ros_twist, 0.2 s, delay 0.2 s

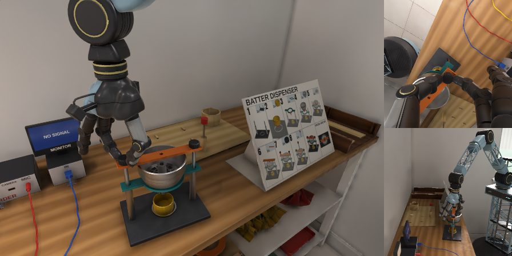R 761 63 220, 0 0 -100, 99 -14 0, 22, tips 0 -24 176, 30 97 176, 0 21 178, -30 97 176. Camera 465 406 520, 32 -82 -47, -93 -37 2

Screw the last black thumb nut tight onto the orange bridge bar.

twist: {linear: {x: 0.000, y: 0.002, z: -0.001}, angular: {x: -0.01, y: 0.00, z: -1.76}}
gripper: {position: 0.007}
thumb: {thumb_x: 0.000, thumb_y: 0.000, thumb_z: 0.000}
index: {index_x: 0.000, index_y: 0.000, index_z: 0.000}
middle: {middle_x: 0.000, middle_y: 0.000, middle_z: 0.000}
ring: {ring_x: 0.000, ring_y: 0.000, ring_z: 0.000}
